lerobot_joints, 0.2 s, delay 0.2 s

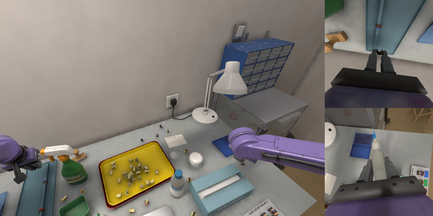R joints 124 66 46 123 -92 -100 -40, 497 -367 147, 39 -46 -80, -76 -64 1, 34. L joints 139 63 13 93 -70 -50 54, 543 506 83, 32 12 -94, -37 93 0, 17. Torso joints 689. Base. Camera 137 -5 669, 80 -6 -60, -7 -100 0
{"right_j1.pos": 123.5, "right_j2.pos": 66.2, "right_j3.pos": 46.0, "right_j4.pos": 123.4, "right_j5.pos": -91.8, "right_j6.pos": -99.7, "right_j7.pos": -39.9, "right_grip.pos": 37, "left_j1.pos": 139.1, "left_j2.pos": 62.8, "left_j3.pos": 12.5, "left_j4.pos": 92.7, "left_j5.pos": -70.0, "left_j6.pos": -49.8, "left_j7.pos": 53.6, "left_grip.pos": 18, "t1.pos": 688.9, "forward.pos": 0.0, "left.pos": 0.0, "turn_left.pos": 0.0}

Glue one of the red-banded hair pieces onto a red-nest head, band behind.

{"right_j1.pos": 123.6, "right_j2.pos": 66.1, "right_j3.pos": 46.1, "right_j4.pos": 123.4, "right_j5.pos": -91.7, "right_j6.pos": -99.7, "right_j7.pos": -39.9, "right_grip.pos": 35, "left_j1.pos": 152.7, "left_j2.pos": 59.2, "left_j3.pos": 13.2, "left_j4.pos": 93.4, "left_j5.pos": -57.6, "left_j6.pos": -66.6, "left_j7.pos": 57.5, "left_grip.pos": 14, "t1.pos": 688.5, "forward.pos": 0.0, "left.pos": 0.0, "turn_left.pos": 0.0}
